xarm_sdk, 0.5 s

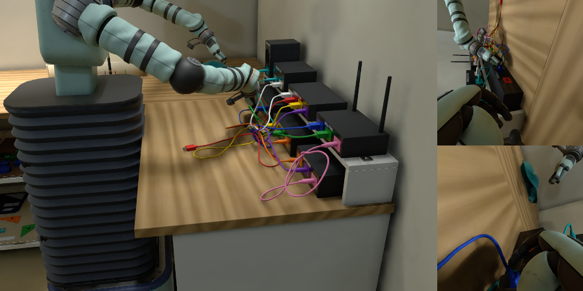R 564 5 26, 40 10 -91, -1 99 11, 8, tips 14 25 91, 15 54 92, 6 37 61. L 508 347 118, 61 5 -79, -9 100 0, 8, tips 14 -25 90, 15 -54 92, 6 -37 62. Base. Camera 257 -1318 531, 12 90 -43, 99 -14 -2
right.set_servo_cartesian([563.5, 5.4, 25.5, 173.3, 23.6, 177.7])
right.set_gripper_position(82)
right.move_thumb(14.5, 25.2, 90.8)
right.move_index(14.5, 54.2, 91.9)
right.move_middle(5.6, 37.0, 61.3)
left.set_servo_cartesian([508.2, 347.4, 118.1, -179.9, 37.8, -174.7])
left.set_gripper_position(80)
left.move_thumb(14.3, -25.3, 90.4)
left.move_index(14.6, -54.1, 91.7)
left.move_middle(5.5, -36.8, 62.1)
base.move(0.0, 0.0, 0.0)

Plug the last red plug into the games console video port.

right.set_servo_cartesian([563.4, 5.2, 25.6, 173.4, 23.6, 177.8])
right.set_gripper_position(8)
right.move_thumb(14.6, 29.3, 91.0)
right.move_index(15.6, 48.6, 91.8)
right.move_middle(5.6, 37.1, 62.3)
left.set_servo_cartesian([508.6, 347.1, 118.1, -180.0, 37.8, -174.8])
left.set_gripper_position(78)
left.move_thumb(14.3, -25.4, 90.4)
left.move_index(14.7, -54.3, 91.6)
left.move_middle(5.5, -36.8, 61.5)
